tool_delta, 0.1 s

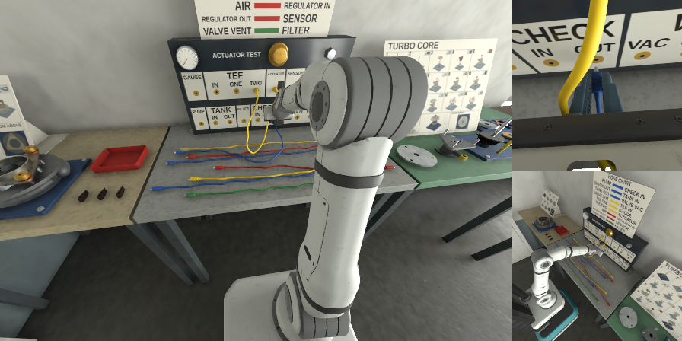R 79 364 715, -10 67 74, 99 -1 14, 12. Base. Camera 1278, 0 69 72, 100 0 0

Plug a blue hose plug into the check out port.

R499501509500499500488 B500500500
